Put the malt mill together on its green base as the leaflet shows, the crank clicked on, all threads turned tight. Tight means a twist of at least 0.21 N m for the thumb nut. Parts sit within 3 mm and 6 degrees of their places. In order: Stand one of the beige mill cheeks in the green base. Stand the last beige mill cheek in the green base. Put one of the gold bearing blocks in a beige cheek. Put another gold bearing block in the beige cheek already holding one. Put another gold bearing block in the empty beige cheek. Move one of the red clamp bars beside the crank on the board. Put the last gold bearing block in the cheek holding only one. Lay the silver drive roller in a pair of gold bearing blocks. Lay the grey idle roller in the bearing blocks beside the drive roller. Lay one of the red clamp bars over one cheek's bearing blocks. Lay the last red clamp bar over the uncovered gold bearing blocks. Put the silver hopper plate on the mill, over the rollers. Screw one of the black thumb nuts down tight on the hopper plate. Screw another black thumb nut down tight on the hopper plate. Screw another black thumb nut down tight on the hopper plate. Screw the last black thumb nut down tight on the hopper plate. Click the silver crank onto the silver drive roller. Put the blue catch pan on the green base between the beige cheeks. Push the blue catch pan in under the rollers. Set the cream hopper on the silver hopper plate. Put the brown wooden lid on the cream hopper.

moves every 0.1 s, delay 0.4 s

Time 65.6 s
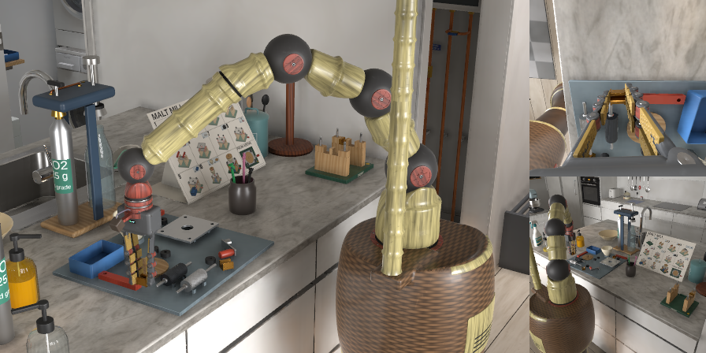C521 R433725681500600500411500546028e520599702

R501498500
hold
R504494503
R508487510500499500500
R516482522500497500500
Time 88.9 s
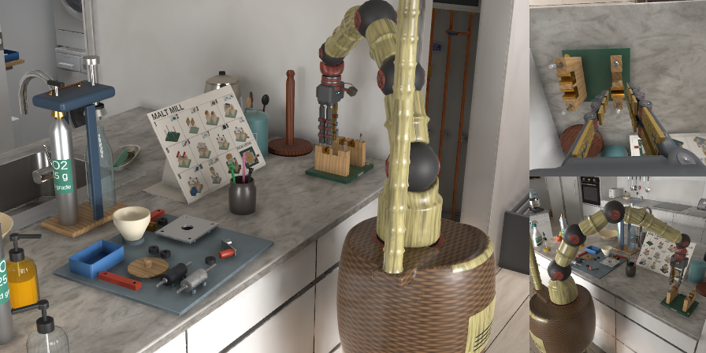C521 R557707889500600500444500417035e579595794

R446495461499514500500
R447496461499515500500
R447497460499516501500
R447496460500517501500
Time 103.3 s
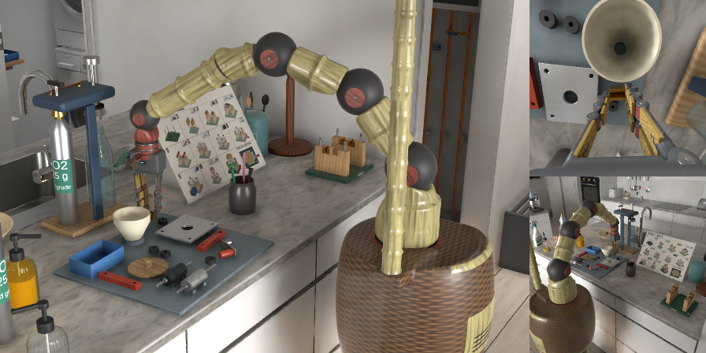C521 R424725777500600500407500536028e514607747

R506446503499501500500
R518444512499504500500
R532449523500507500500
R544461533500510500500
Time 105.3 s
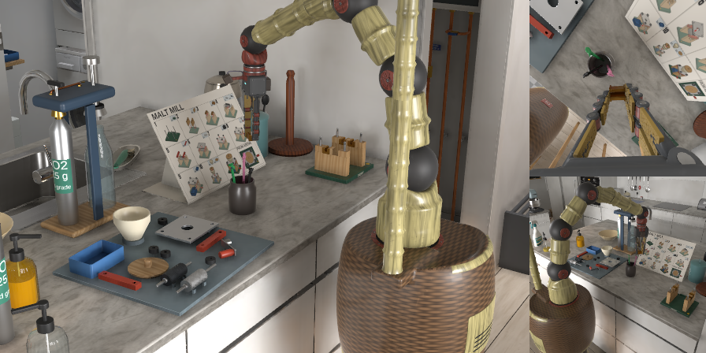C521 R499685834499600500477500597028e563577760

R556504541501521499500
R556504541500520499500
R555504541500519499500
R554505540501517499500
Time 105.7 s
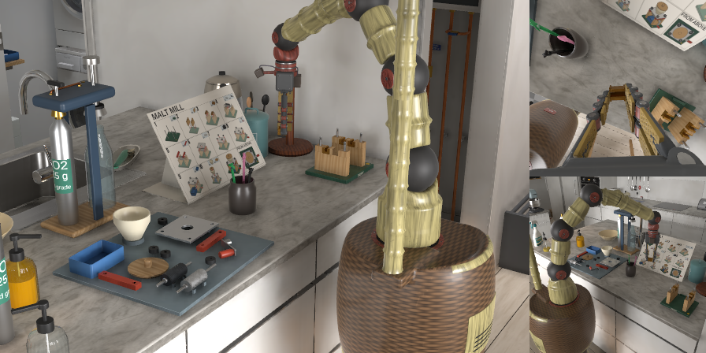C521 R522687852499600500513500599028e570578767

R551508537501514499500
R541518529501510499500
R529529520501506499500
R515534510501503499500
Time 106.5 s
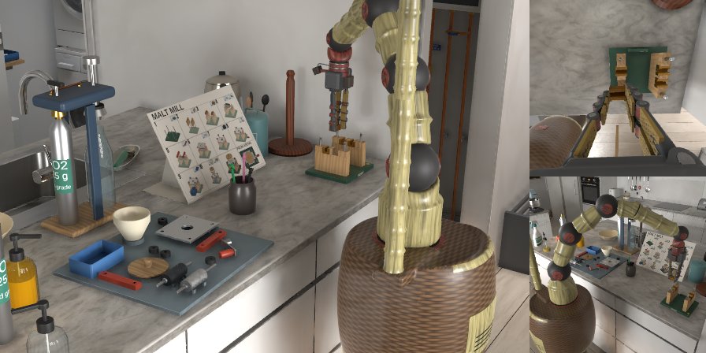C521 R563696883499600499556501583028e583588788

R501501499
hold
R500498499
hold
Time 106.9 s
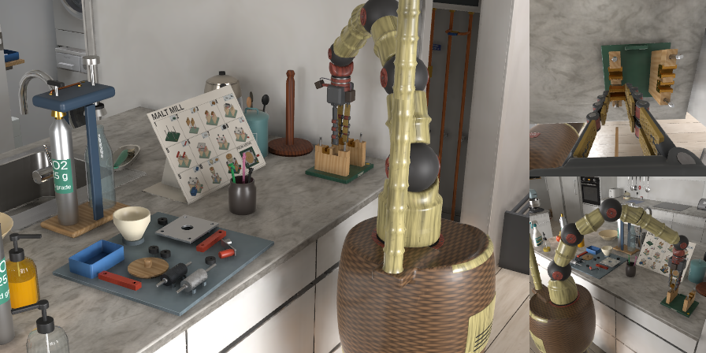C521 R564707885500600500556500583028e583592791

hold
R500498498
R499497497
R499497497
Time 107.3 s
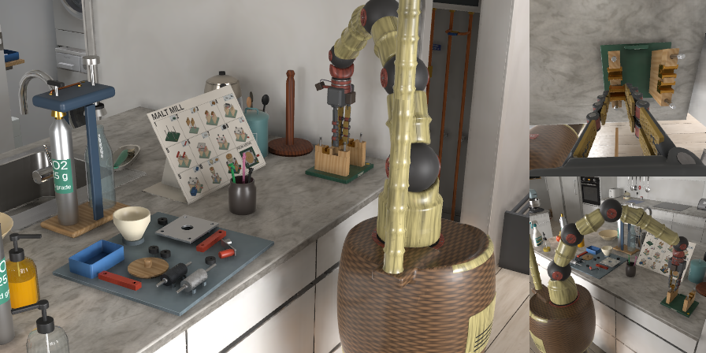C521 R565708885500600500557500582028e583592792

hold
R500498498
hold
R500499498
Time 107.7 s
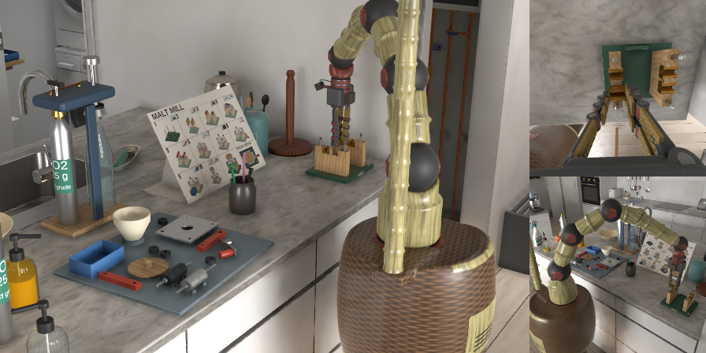C521 R564708884500600500556500583028e583592792

R501500498
R501502497
R501503498
R501503498501500500500
R500502498
R500502498
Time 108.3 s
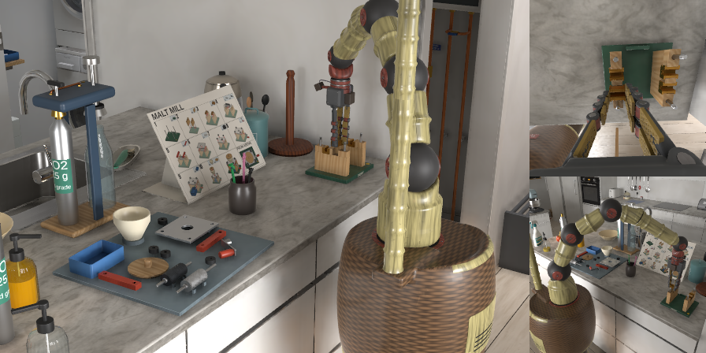C521 R564708884500600500556500583028e582592791

R500503498
R501504498
R500504499
R500503499
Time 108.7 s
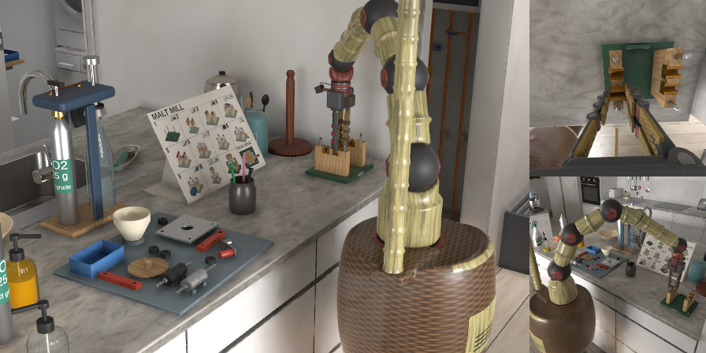C521 R564711884500600501556499583028e582593792

R500502498
R500502498
R501503498
R501503498
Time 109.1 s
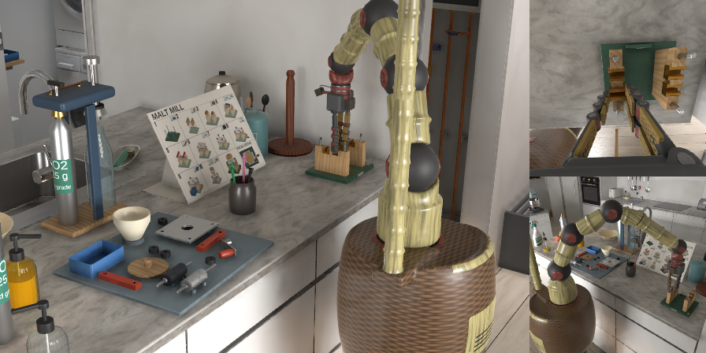C521 R564713884500600501556499583028e582594792

hold
hold
hold
R500498499500500500510
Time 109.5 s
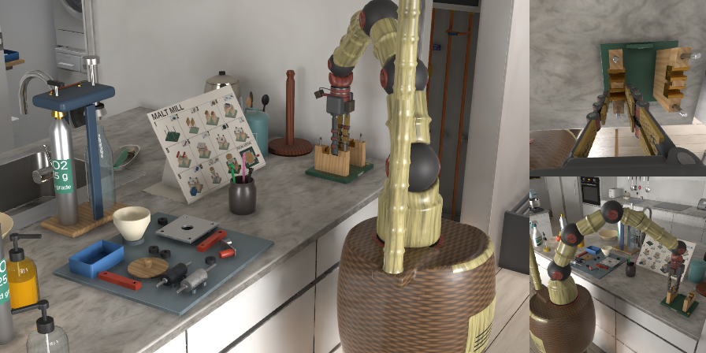C521 R564715884500600501556499583028e582594793

R500498499500500500507
hold
hold
hold
hold
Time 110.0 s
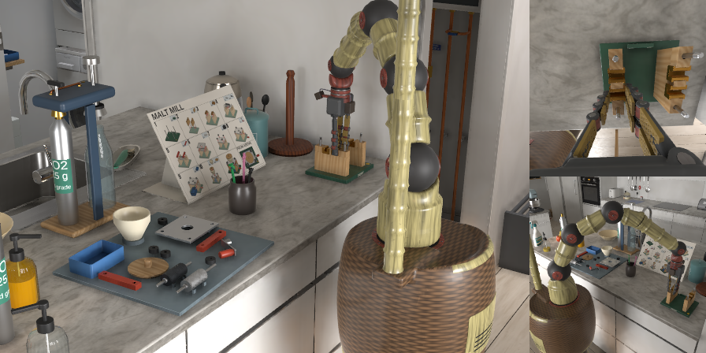C521 R564716884500600501556499583028e582595793

R500496498
R500487498
R500473498
R500457498
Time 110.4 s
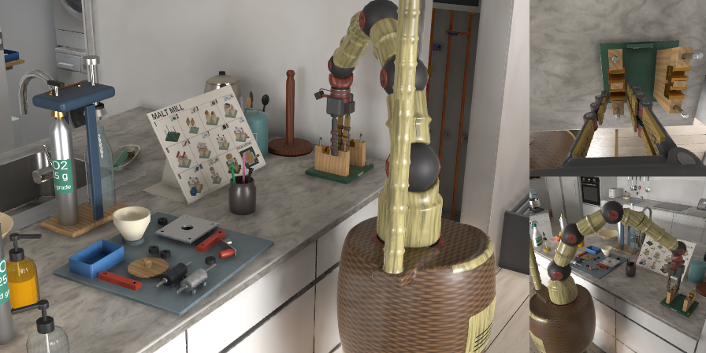C521 R564716884500600501556499583035e582595793

R498448494500498500540
R489451479500494500540
R480464462500490500540
R473483449500485500540
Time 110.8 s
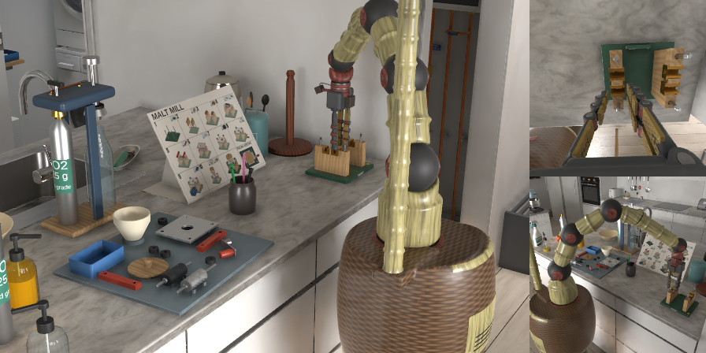C521 R564708884500600501556499583035e582592791

R470499443499480500540
R469508441499477500540
R469508442499476500540
R469508441499474501540
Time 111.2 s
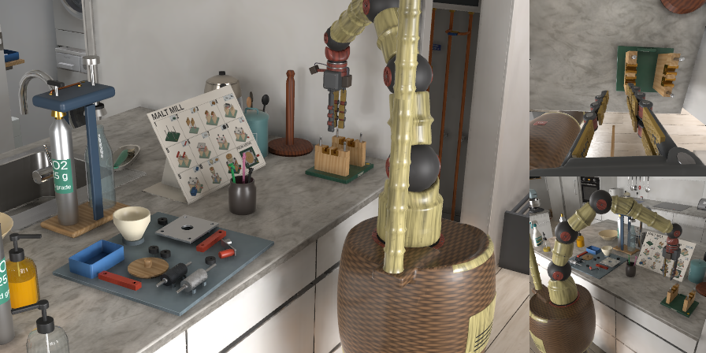C521 R559691873500600502547499588035e582583780

R469507440499472501540
R469507440499471500534
R469507441499470500500
R470508443499469501500
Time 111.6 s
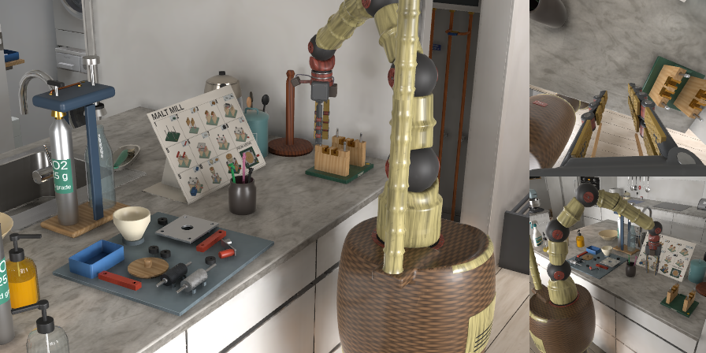C521 R547694851500600502520498598041e580576764

R470508445499469501500
R471508446499469501500
R472507446499468501500
R473506447499469501500
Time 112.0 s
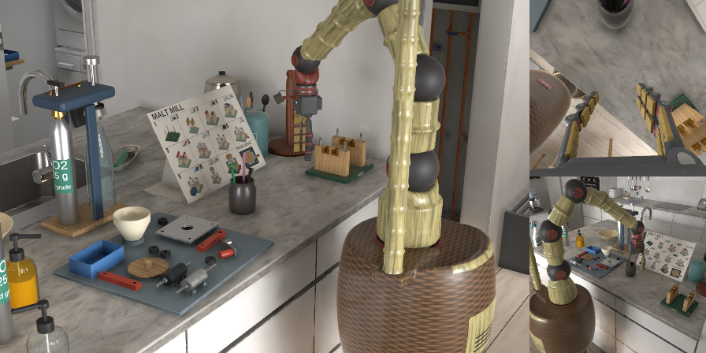C521 R532698823500600501472499596079e579572750

R473507448499469500500
R472507449499469500500
R472507449499469501500
R472507449499469501500
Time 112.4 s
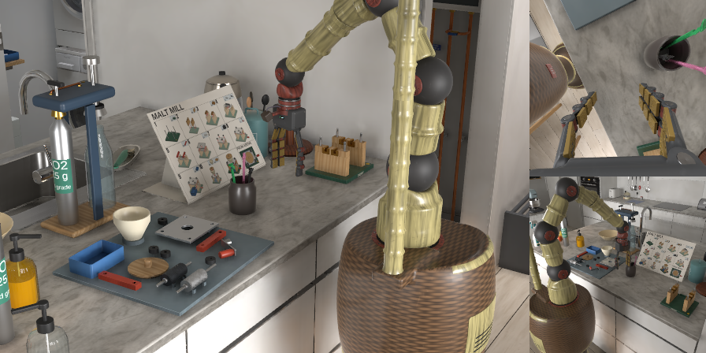C521 R521701803499600501436499577082e578570740

R473507448498469501500
R473507447498469501500
R472507447499469501500
R471507446499468501500
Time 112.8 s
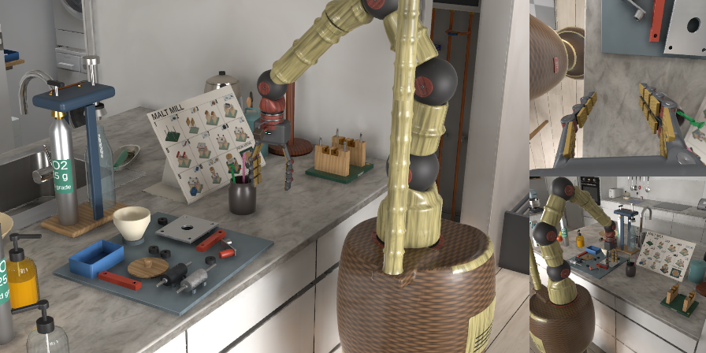C521 R508705778500600501406499535082e577570734

R470508444499469500500
R469508443499470500500
R469508443498470501500
R469508442498471501500
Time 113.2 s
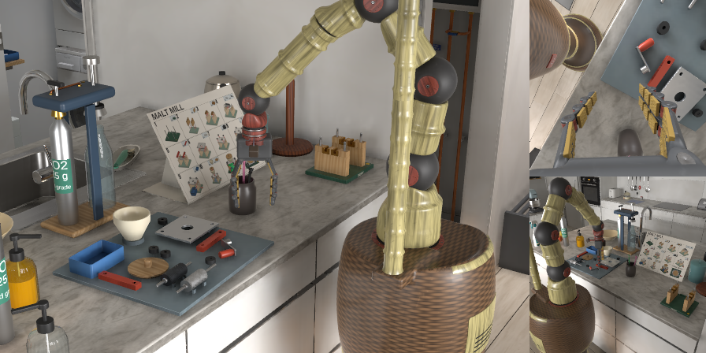C521 R496709755500600501401500490082e572571729

R470508442499473501500
R469507443499476501500
R471507446498479501500
R474507452498483501500
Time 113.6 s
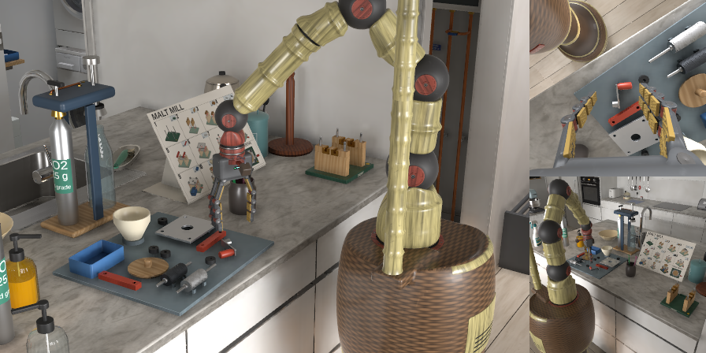C521 R483713731500600501415501448082e562573724

R478506459499486501500
R482506467499489501500
R486507474499493501500
R491508483499496501500
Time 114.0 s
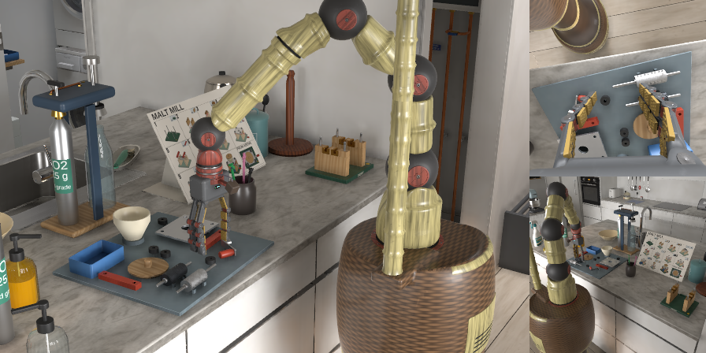C521 R471716710500600501435501424082e551578716

R496507491
R499503497499499500500
hold
R501498500
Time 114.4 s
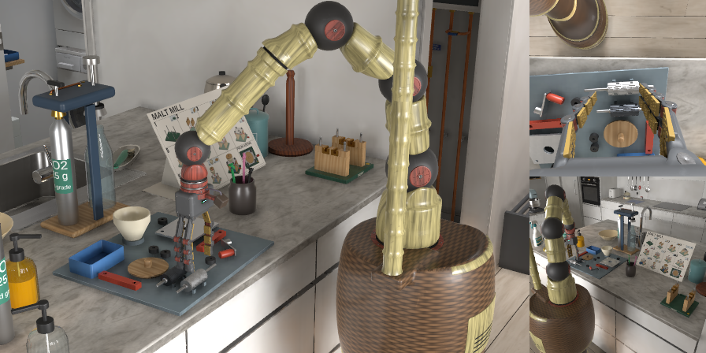C521 R463720694500600501449501414082e543582710

hold
hold
hold
R502499501
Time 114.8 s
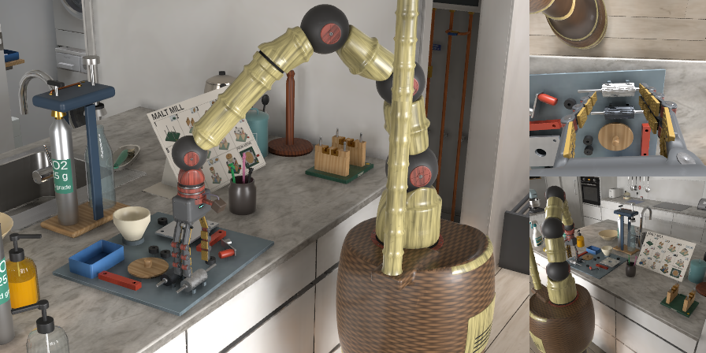C521 R462721692500600500450500413082e540584709

R503499502
hold
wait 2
R499505500
R497512499500499501500
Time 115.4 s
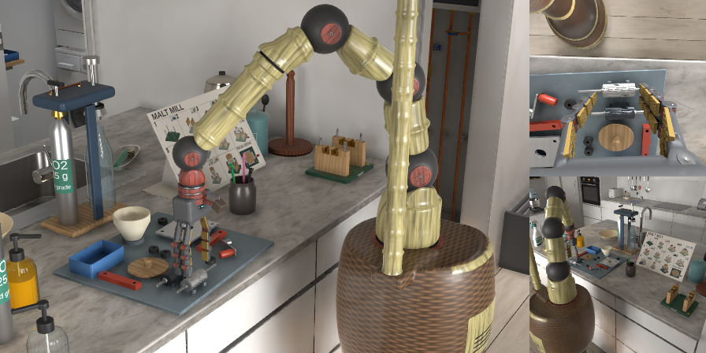C521 R462722693500600500450500413082e540584709

R498514500
R500510500
R502504500
hold
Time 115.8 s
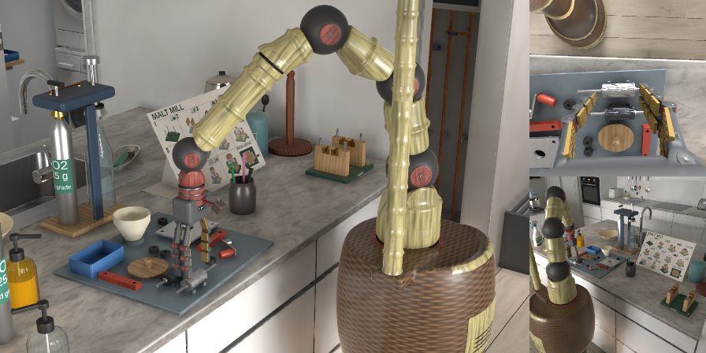C521 R462723693500600500450500413082e540584709

R502498500
R502498500500500500479
hold
hold
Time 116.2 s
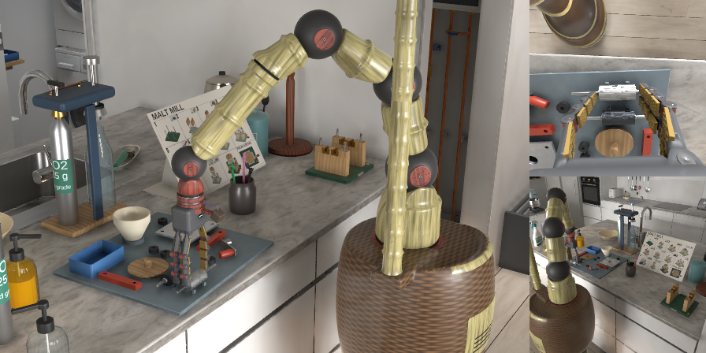C521 R461728692500600500451500413082e537587708

hold
hold
hold
hold
hold
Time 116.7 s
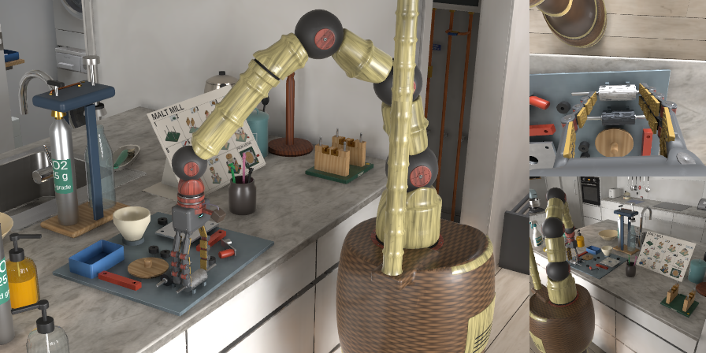C521 R461728692500600500451500413081e537587708

hold
hold
hold
R501492501
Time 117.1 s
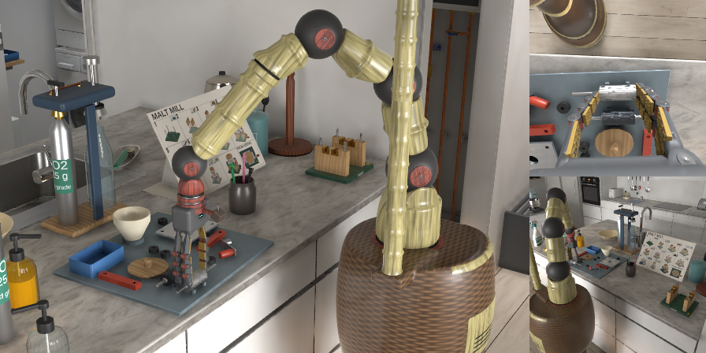C521 R461728692500600500451500413070e537587708

R501485501
R501479500
R502478500
R501482500
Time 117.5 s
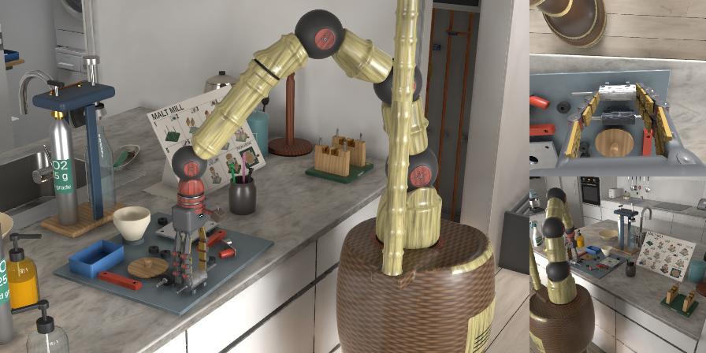C521 R461728692500600500451500413069e537587708

R501487500
R501493500
hold
hold
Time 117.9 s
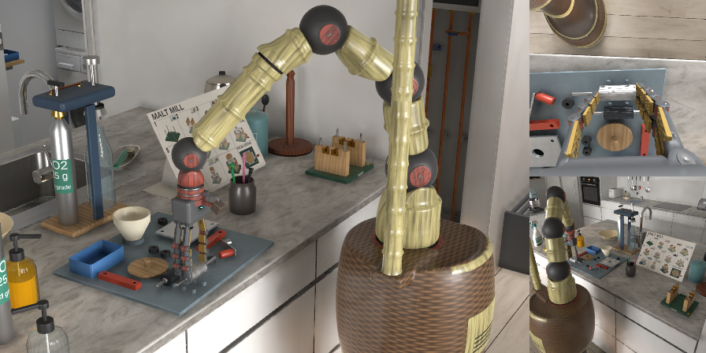C521 R461722693500600500451500413069e540584709

R503486503
R506475509
R514469523
R523470539
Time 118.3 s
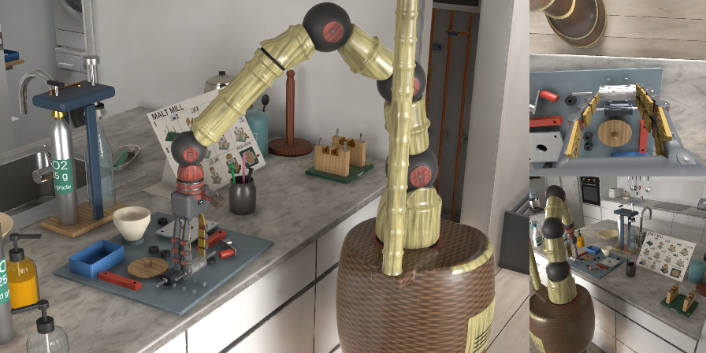C521 R461719692500600500451500413069e541583709

R529473551500501500500
R532478556
R533481558
R532481558
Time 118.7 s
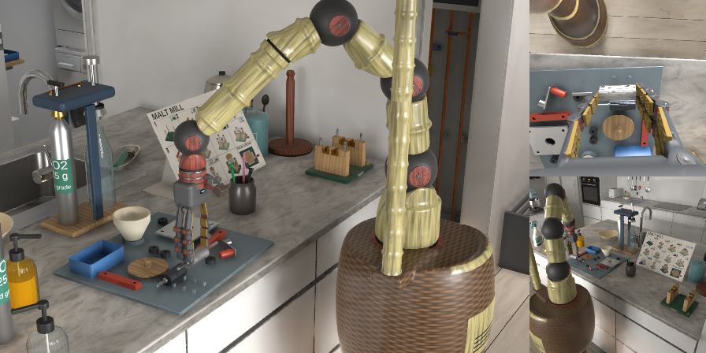C521 R464712697500600500451500413069e547579712

R532481558501501499500
R533481558
R534481559
R533480559
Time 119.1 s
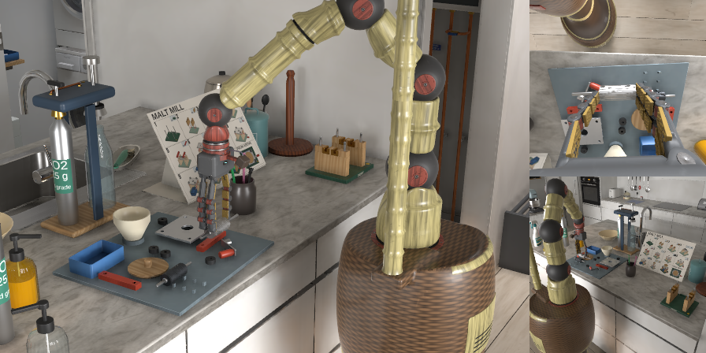C521 R476703720499600499450499413069e562572720

R533481559501501499500
R533481559
R533481559502501499500
R533481559502501500500
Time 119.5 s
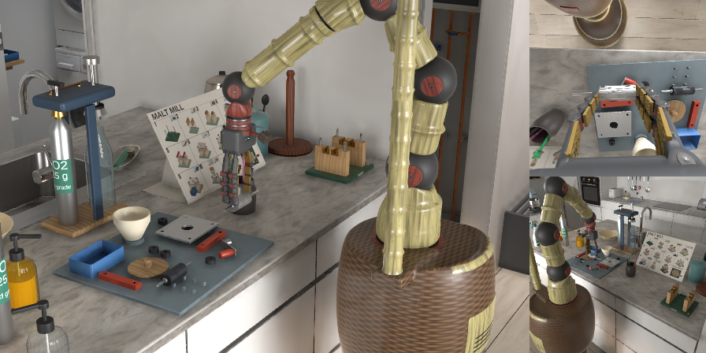C521 R490696745499600499449499414069e575568725

R533481559
R533481559501501499500
R534484560
R534488561501501499500
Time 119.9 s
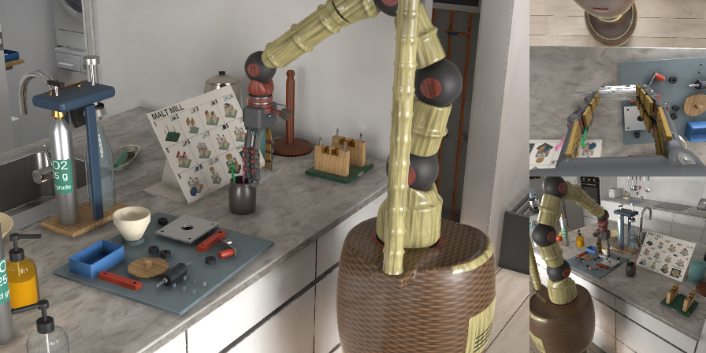C521 R503689770500600499448499414069e583567727

R534493561
R534497561502501499500
R534500561
R534500561502501500500
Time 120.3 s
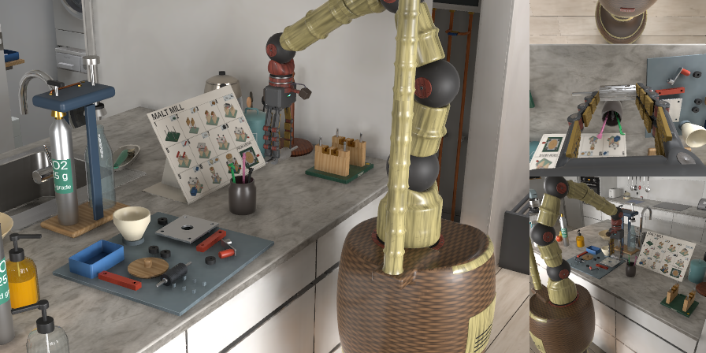C521 R517682795499600499447499415069e585566731

R535500561501501500500
R535500561
R534501561501501499500
R534501561
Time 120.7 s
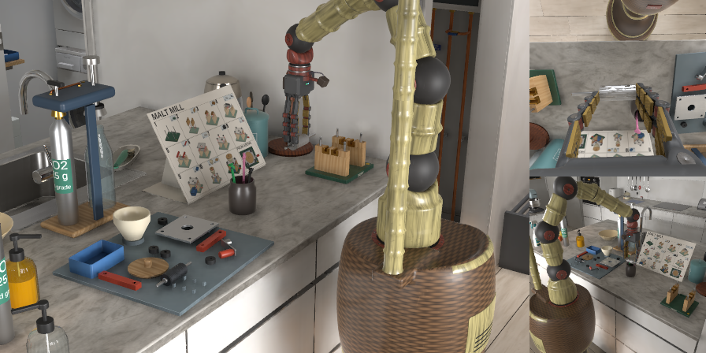C521 R531681820500600499446499416069e582568741

R534500560
R534500560
R533500560502501499500
R533501559
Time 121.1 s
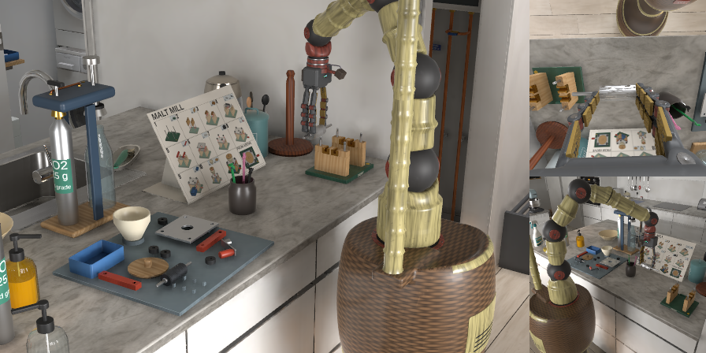C521 R545682846500600499445499416069e581572758

R531506557
R529513552
R521526536
R512537520
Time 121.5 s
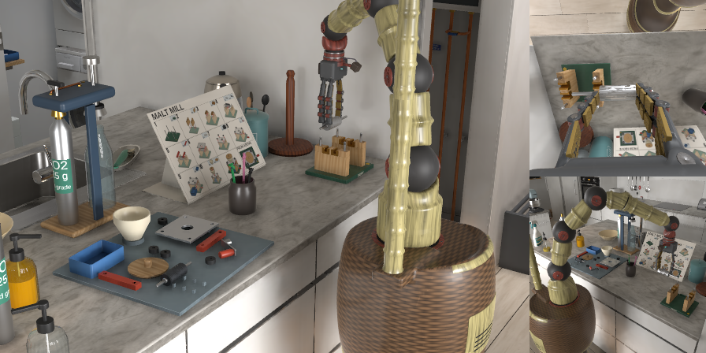C521 R559683872500600499444499417069e583580776

R504537506
R500530500
R499521498
R500514498
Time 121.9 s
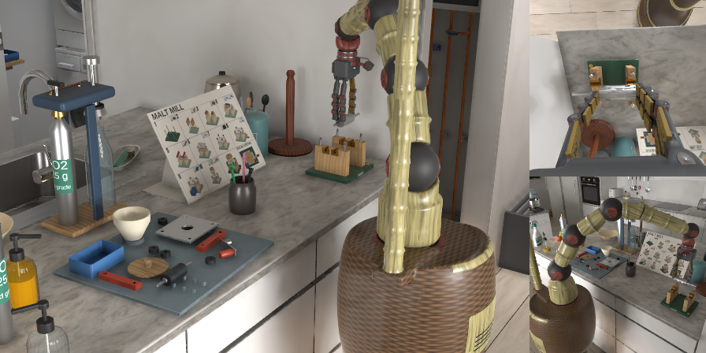C521 R571690894500600499444499417069e585592794

R500505499
R500500499
hold
hold
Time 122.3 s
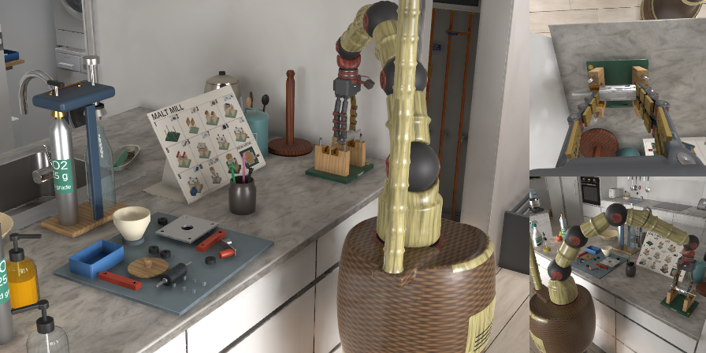C521 R572704896501600500444501417069e585597798

hold
hold
R499496497
hold
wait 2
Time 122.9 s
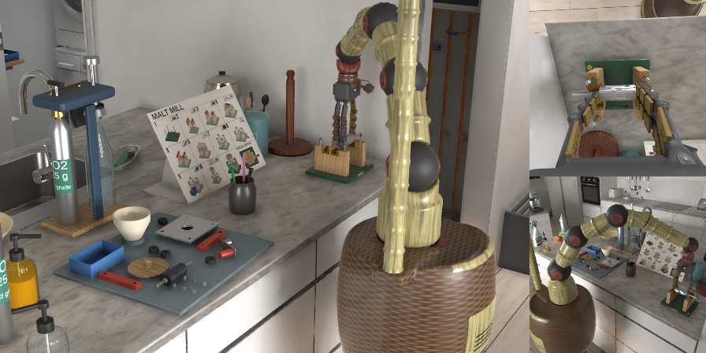C521 R572707896501600500444500417069e585598799

hold
R500498499
R500500499500501501500
R499501499
R499502499
R500502499
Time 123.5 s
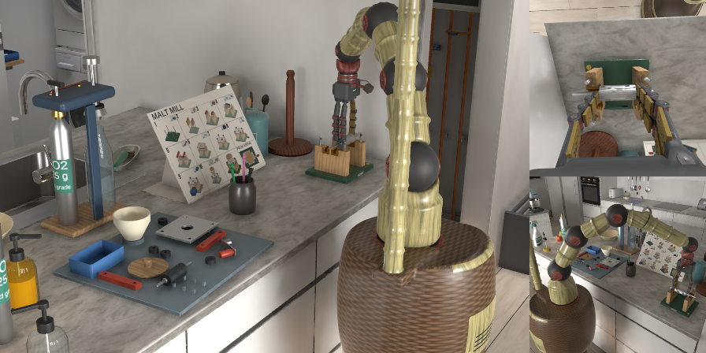C521 R571707896501600500444500417069e585597799

R500502498
R500501498
R500502498
R501502498
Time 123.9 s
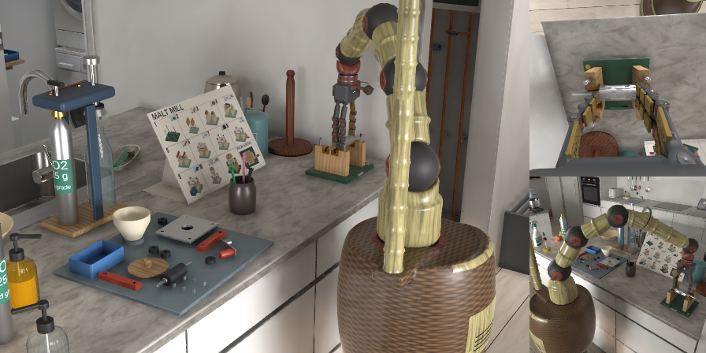C521 R571708896500600500443500418069e585598799

R501502498
R500500498
hold
R500498498
